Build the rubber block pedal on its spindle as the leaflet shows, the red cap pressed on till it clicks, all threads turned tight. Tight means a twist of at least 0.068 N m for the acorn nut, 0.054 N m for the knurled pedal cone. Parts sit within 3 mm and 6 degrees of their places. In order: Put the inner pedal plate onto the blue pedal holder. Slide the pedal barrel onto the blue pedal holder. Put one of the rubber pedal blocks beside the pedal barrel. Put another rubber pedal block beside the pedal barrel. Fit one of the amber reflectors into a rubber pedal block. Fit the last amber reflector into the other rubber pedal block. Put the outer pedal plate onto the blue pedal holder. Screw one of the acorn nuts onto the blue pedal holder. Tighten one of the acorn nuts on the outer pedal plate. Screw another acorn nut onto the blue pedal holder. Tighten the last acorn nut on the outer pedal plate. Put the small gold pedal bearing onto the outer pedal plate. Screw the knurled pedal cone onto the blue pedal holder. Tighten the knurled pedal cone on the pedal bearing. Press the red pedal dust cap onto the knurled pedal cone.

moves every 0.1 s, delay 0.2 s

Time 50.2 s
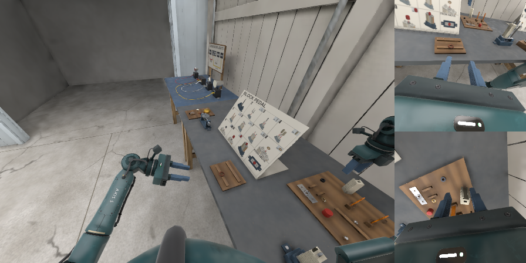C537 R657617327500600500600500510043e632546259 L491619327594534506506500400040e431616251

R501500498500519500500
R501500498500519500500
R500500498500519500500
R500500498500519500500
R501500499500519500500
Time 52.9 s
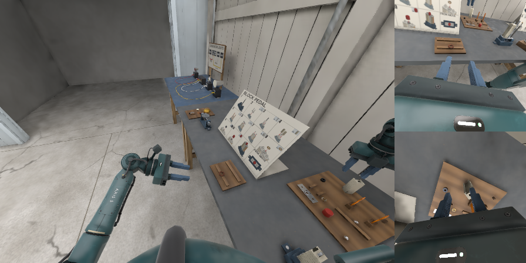C537 R657617325500600500580500440043e633547257 L491619327594534506506500400040e431616251

Re500500500
Re499500500
Re499501501
Re499501500
R501500499e499501500
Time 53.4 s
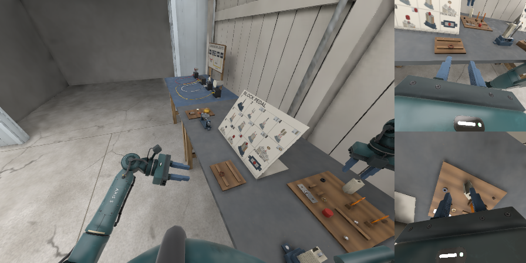C537 R657618325500600500580500440043e633547256 L491619327594534506506500400040e431616251

Re500501500
Re499500500
R500500500500501501500e499500501
R500500499500507500500e500500500
R500500499500514500500e500500499
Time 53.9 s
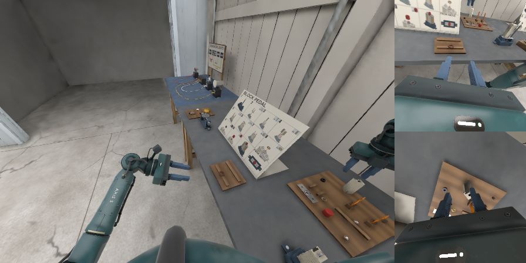C537 R658617325500600500580500440043e633547256 L491619327594534506506500400040e431616251

R501500499500518500500e500500499
R501500499500519500500e500500499
R500501498500519500500e500500499
R500500498500519500500e500500498
R501500498500519500500e500500499
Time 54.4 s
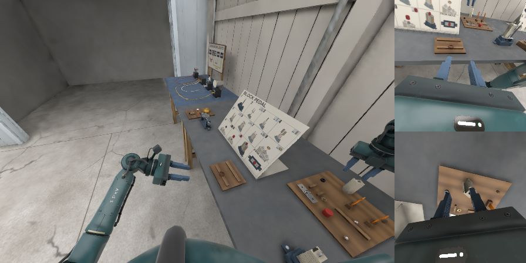C537 R658617324499600500564500423043e633547256 L491619327594534506506500400040e431616251

R501500498500519500500e500499499
R501500498500519500500e500499499
R500500498500519500500e500500498
R500500498500519500500e501500499
R501500498500519500500e500500499
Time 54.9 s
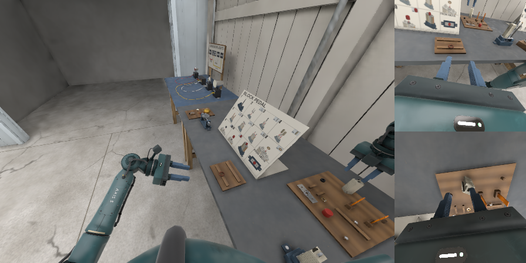C537 R658618323499600500533500406043e633547255 L491619327594534506506500400040e431616251

R501501498500519500500e500500499
R501501498500519500500e500500499
R500500499500519500500e500500499
R500500498500519500500
R500500498500519500500
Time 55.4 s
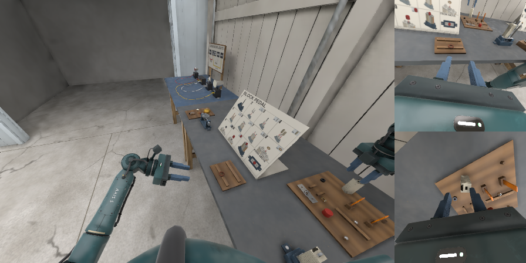C537 R658618323499600500498500400043e633547254 L491619327594534506506500400040e431616251

R501500498500519500500
R501500499500519500500
R501500499499518500500e500499500
R500500498499519500500e500499499
R500500498500519500500e500499498
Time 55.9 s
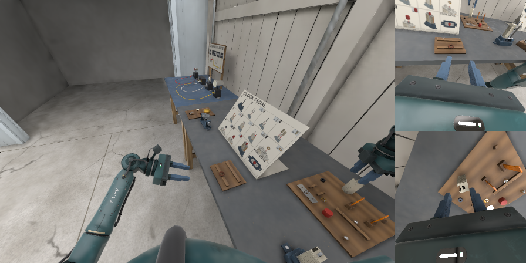C537 R659618322499600500464500407043e634547253 L491619327594534506506500400040e431616251

R501500498500519500500e500500498
R501500499500519500500e500500499
R500500499500519500500e500500498
R500500498500519500500e501500497
R501500498500519500500e501500498
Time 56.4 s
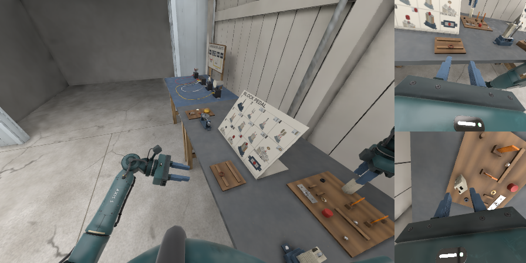C537 R659618321499600500434499425043e634547253 L491619327594534506506500400040e431616251

R501500498500519500500e501499498
R501500499500518500500e501499498
R500500498500518500500e501499498
R500500498500519500500e501499498
R501500498500519500500e501499499
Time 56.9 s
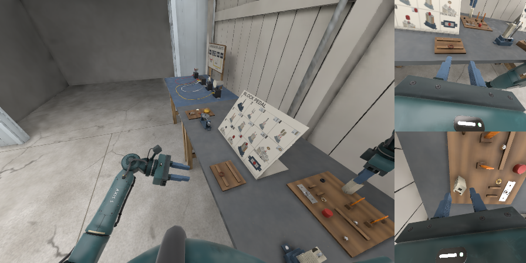C537 R659618320499600500412499452043e634547252 L491619327594534506506500400040e431616251

R501501499500519500500e501500499
R501501499500519500500e501500499
R500500498500519500500e501499499
R500500498500519500500e501499499
R501500498500519500500e501499499
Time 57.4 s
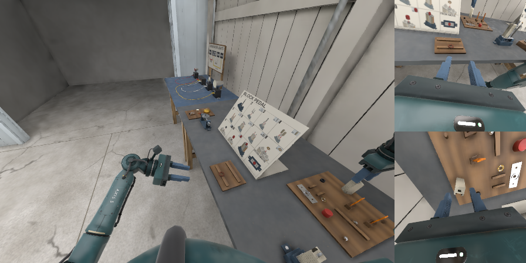C537 R660619319499600500402499482043e634547251 L491620327594534506506500400040e431616251

R501500498500518500500e501500499
R501500498500516500500e493455517 Le500501500
R501500498500512500500e489441526
R499498502499509499500e486437532
R494493513
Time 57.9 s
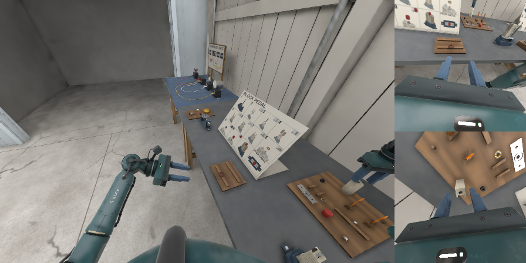C537 R660619317499600500402499517043e634546249 L491620327594534506506500400040e431616251

hold
hold
hold
hold
hold
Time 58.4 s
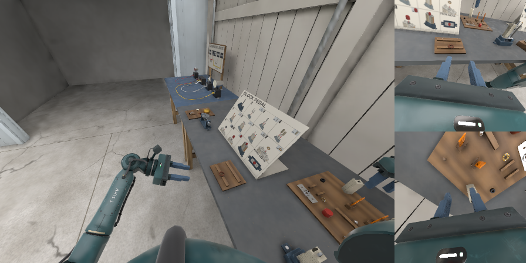C537 R666617311499600501404499527043e634536248 L491619327594534506506500400040e431616251

R485506516500498501500
hold
R501500499
hold
hold
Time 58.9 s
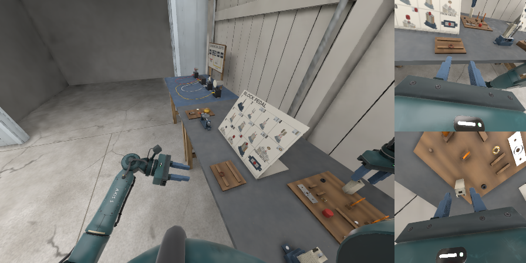C537 R660617319500600500403500525043e631530258 L491619327594534506506500400040e431616251

hold
R500501499
hold
hold
R500501501
